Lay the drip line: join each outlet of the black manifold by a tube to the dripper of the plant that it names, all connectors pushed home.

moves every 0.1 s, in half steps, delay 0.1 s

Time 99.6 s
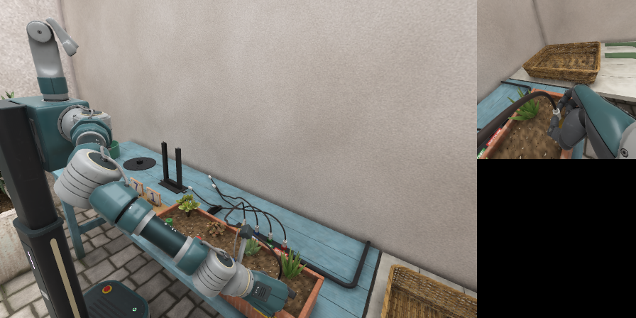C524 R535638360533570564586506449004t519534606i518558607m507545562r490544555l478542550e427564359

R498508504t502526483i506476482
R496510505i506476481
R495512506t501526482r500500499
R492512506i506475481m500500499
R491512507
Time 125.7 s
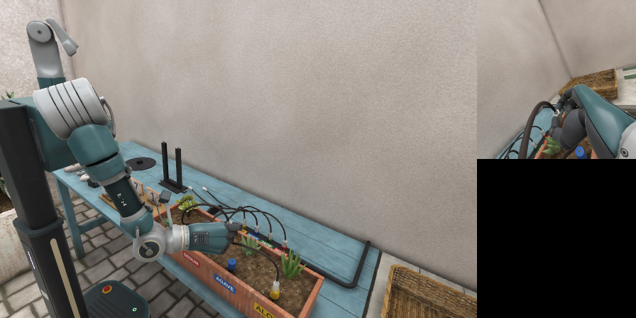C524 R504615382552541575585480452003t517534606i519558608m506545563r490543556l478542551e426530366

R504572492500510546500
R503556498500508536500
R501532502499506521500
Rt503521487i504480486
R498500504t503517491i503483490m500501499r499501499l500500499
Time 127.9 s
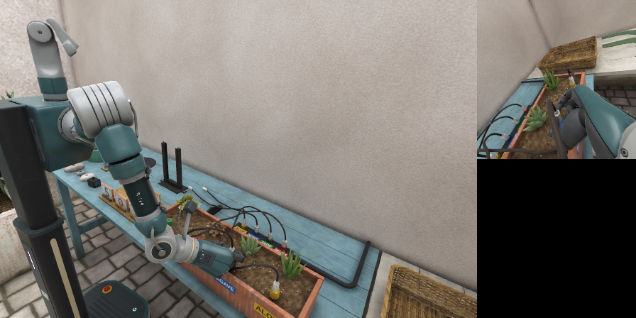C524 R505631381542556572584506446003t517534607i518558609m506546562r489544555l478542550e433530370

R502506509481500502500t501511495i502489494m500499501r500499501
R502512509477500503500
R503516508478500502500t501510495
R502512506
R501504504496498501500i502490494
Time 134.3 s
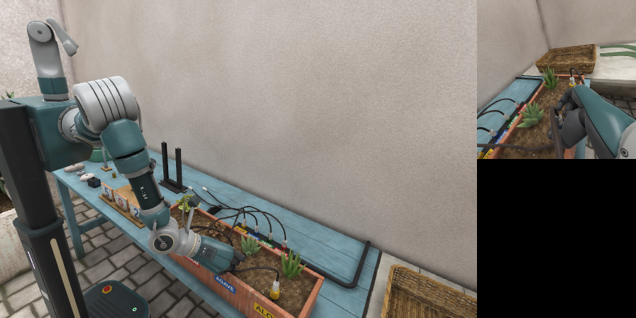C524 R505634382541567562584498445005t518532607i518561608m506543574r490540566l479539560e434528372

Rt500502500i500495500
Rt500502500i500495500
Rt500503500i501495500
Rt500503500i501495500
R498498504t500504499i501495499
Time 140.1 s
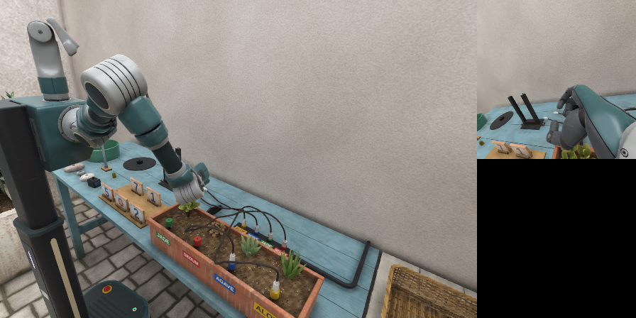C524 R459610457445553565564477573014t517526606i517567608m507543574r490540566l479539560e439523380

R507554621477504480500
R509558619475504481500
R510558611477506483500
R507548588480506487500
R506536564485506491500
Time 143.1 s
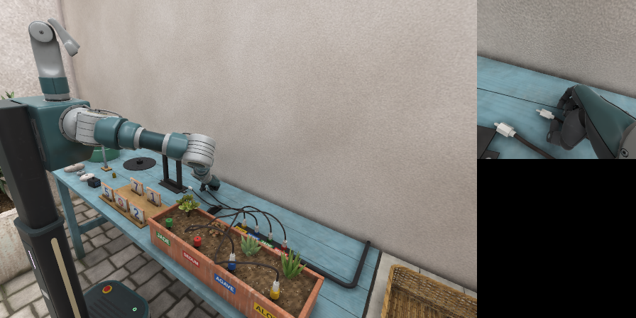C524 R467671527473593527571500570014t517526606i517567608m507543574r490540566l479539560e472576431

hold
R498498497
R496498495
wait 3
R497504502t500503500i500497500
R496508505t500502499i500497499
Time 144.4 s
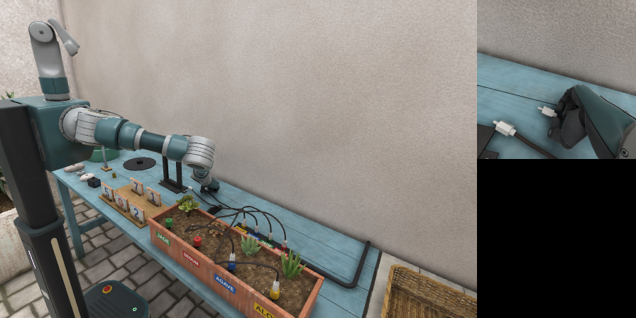C524 R466675528473593526571500570004t518533605i518560606m507543573r490540565l479539559e471579433

Ri499504502
hold
hold
R498500501t500505499i501495500
hold
Rt500505500i501495500
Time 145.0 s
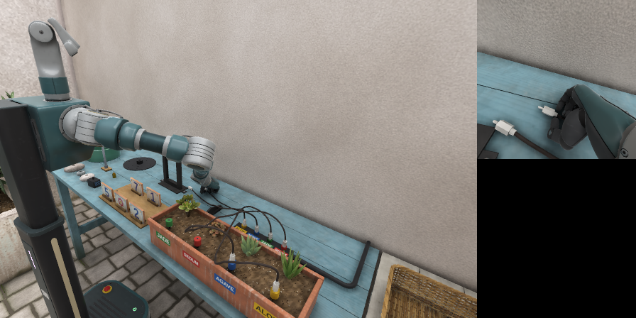C524 R466676528473593526571500570004t518533606i518560608m507543575r490540566l478539560e471579433

Rt500502500i500495500
Ri500495500
Rt500500498i500496498m500500499
Rt501511493i502489493m500500497r500500498l501500498
Rt503519488i504483488r500500497
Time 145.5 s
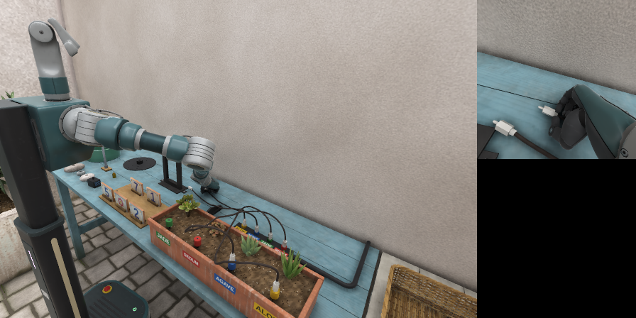C524 R466676528473593526571500570000t518536605i519554606m507543573r490540566l479539559e471579433

Rt503521487i504482487m500500497l501500497
Ri504482487m500500497r500500497
Rt503520487m500500497r500500497l500500498
Rt503520487i504481487m500500497l500500498
R497494500m500500497r499500497l500500498
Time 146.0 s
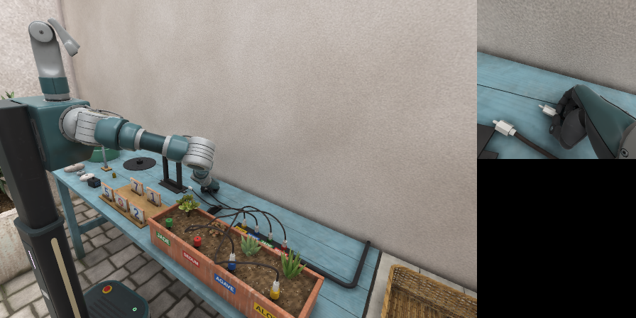C524 R466675528473593526571500570000t518537605i519554607m507543568r491540561l479539555e471579433

R498476497t503521487m500500497l500501498
R498452491502500499500t503521486i504480486m500500497r500501497l500501498
R499422486502496496500
R501398482504494492500t503522485m500501498r500501498l500501498e502446448
R505382471507488487500e496444427
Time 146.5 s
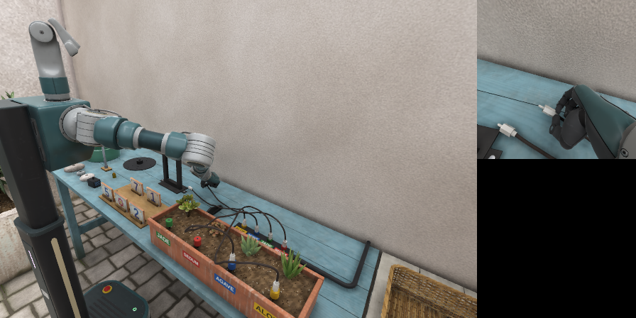C524 R467661526476593528570497572000t518537606i519553607m507544565r490541558l479541552e472571425

R508378458511484481500
R510384444513480477500m500501499r500501499l500501499
R512390437513478475500
R515400431515478471500
R515408428516476468500
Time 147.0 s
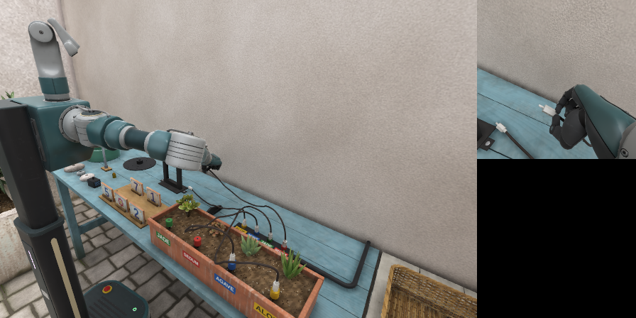C524 R471631512490593536554475580000t518538606i519553608m507545563r490542556l478542551e464565397

R512418425515476463500
R511428423515476461500
R508440425517476459500
R508448425515478458500
R506452427514480456500
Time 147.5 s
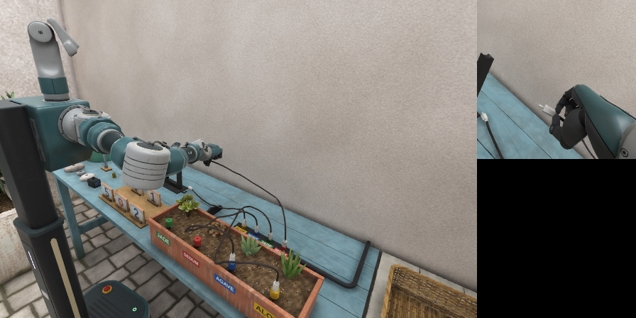C524 R476611491516585550520447583000t518538606i519553608m507545563r490542556l478542551e446561372

R504458426513480455500
R500464424513478455500
R497468424512478453500
R494476424510480454500e442462471
R492482428510480454500
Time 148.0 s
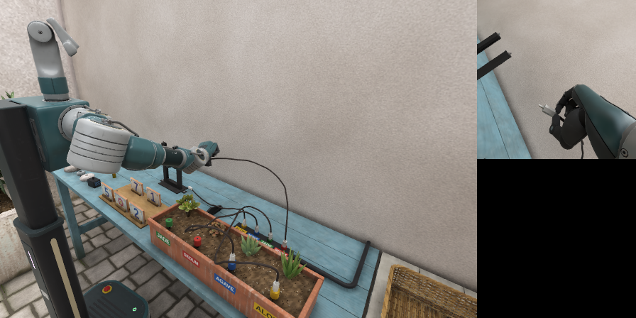C524 R477602473536570562485439577000t518538606i519553608m507545563r490542556l478542551e429546362

R489486427510480454500
R487492424509480453500
R483496422507480454500
R481502423506480452500
R478506423506480452500
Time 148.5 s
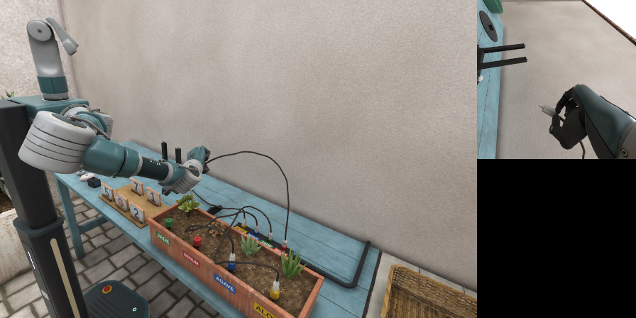C524 R474599453548546575447448567000t518538606i519553608m507545563r490542556l478542551e415545356

R476512423506480452500
R471516424503480455500
R468520423503480455500e482500496
R463526420501480456500e499478506
R459532418500480454500e510470510
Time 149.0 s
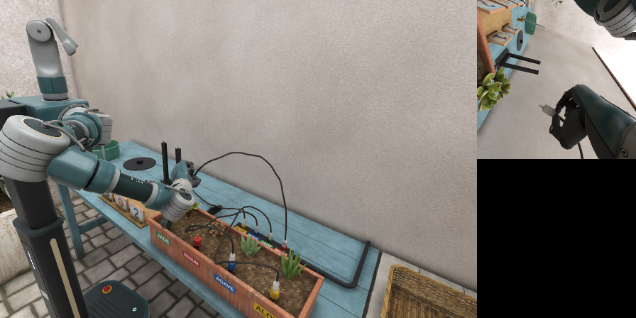C524 R466602432548522585419473553000t518538606i519553608m507545563r490542556l478542551e406545353

R455540419500482457500e520468513
R449550418499484460500e528476514
R457566415499486463500e531506507
R477578414497488467500
R522580424496494478500
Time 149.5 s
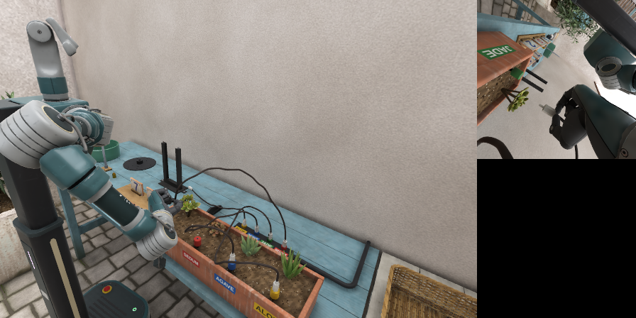C524 R455615409541506591409504541000t518538606i519553608m507545563r490542556l478542551e410544355

R562570442495502491500
R586544474497510502500
R585520502499514511500
R568506516498514514500
R545502516497512512500
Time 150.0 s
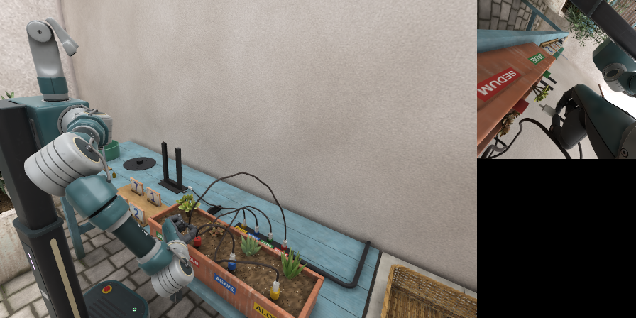C524 R473625402547508588412503547000t518538606i519553608m507545563r490542556l478542551e421556356

R523500510498508507500
hold
R501500504500502500500
hold
hold
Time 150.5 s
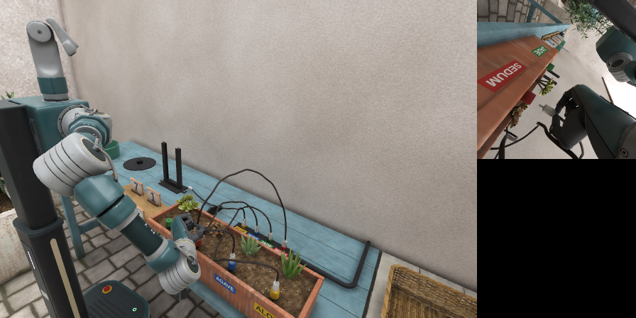C524 R476626403550510586414500550000t518538606i519553608m507545563r490542556l478542551e422556357

hold
hold
hold
R496510505
R495518506t503521487i504480486r499501500
R498514507t503520488i504481487
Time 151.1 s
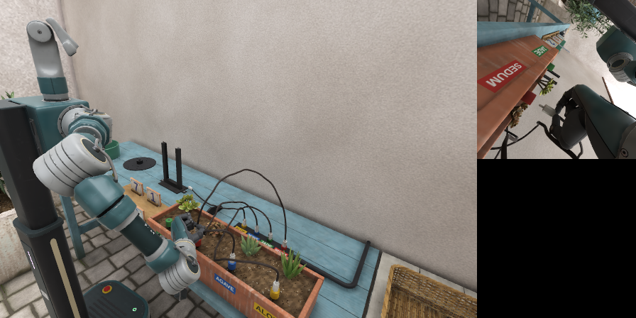C524 R476627403550510586414500551000t518538606i519553608m507545563r490542556l478542551e422557357

Rt503519488i504482487
R498500504i504482487
Rt502519488
Ri504483488
Rt502518488
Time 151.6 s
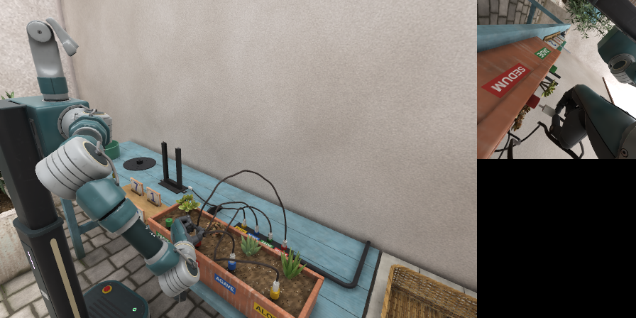C524 R476628403550510586414500551000t518538606i519553608m507545563r490543556l478542551e422558357

R499498506
R501500507
hold
hold
hold
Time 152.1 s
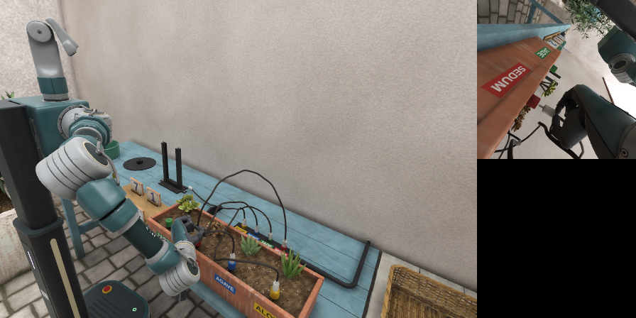C524 R476629404550510586414500551000t518538606i519553608m507545563r490543556l478542551e423558357

hold
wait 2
R498500501
R497500500
R497504500
R497506502
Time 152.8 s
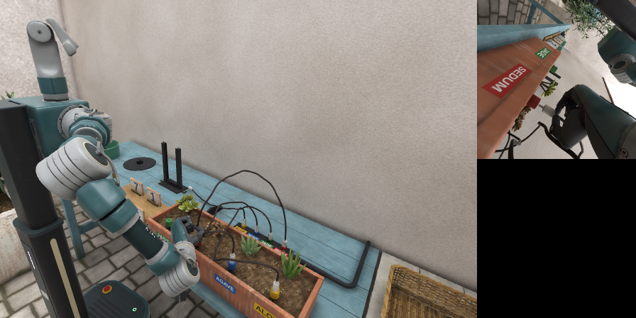C524 R476629403550510586414500551000t518538606i519553608m507545563r490543556l478542551e423558357

R498508504
R500508503
R500506503
hold
hold
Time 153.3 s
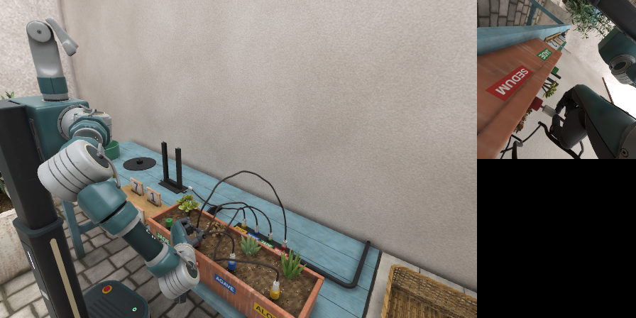C524 R476630404550510586414500550000t517538606i519553608m507545563r490543556l478542551e423559357

hold
hold
hold
R498506501
R500510500t503521486i504480485
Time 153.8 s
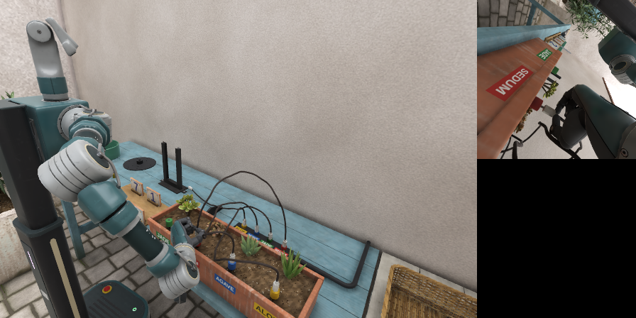C524 R476630404550510586414500550000t517538606i519554608m507545563r490543556l478542551e423559357

R500514500i505480485
R503520500
R503522500
R503526498i505479484e501528502
R505530496e493536498
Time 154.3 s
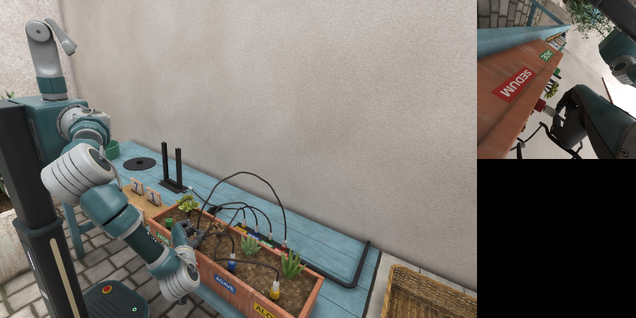C524 R476633403550509586414500550000t516538606i519554609m507545563r490543556l478542551e424563358

R505528496e493536498
R503530498
hold
hold
hold
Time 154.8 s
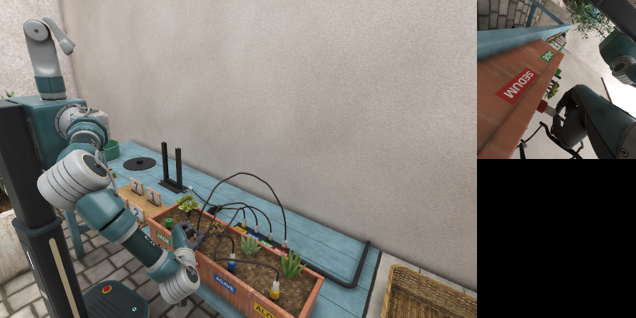C524 R476633403550508586414500550000t516538606i519554609m507545563r490543556l478542551e423565357

hold
hold
hold
hold
R503512500i505480484
R500500503t503511493i503489491m500499503r500500502l500499501
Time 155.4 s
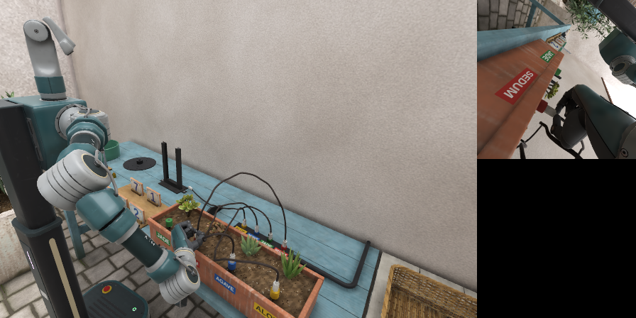C524 R476633403550510586414500550000t516538606i519554609m507545563r490543556l478542551e423565357

R500498503t502498498i500504497m500497506r500498507l501498505
R497498500t501489500i499512499m499499509r501498508
R487494483502500499500t501487502i499512500
R472488464503498500500t500487503i498511501m500501504r500499503l500500502
R453480443498496507500t500492501i499504500m500500502r500500502
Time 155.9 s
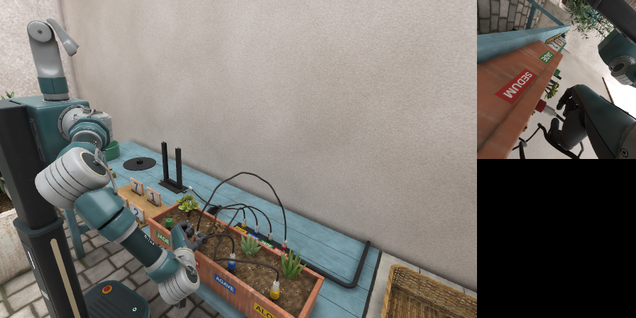C524 R474632399550510586413499550014t517526607i517567608m506544572r490541564l479540556e420563356

R436476433492494516500t500499500i499500500m500500502r500500502l500500502
R415474436487492525500t500502499i500498500r500500501
R403476453483490531500t500503499l500500502
R400480482479490534500
R403486509475492537500
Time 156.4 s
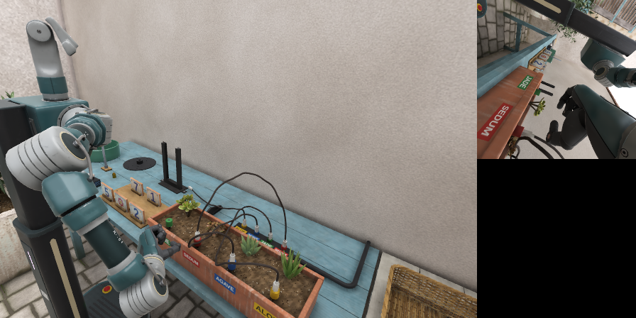C524 R450626386538534586412484545015t517526606i517567608m506544574r490540566l478540559e413547355

R414492536473494536500l501499501
R425498553471498538500e519424531
R436504567468502537500e547424547
R444506578467506536500e557432554
R456508587469508534500e564442559
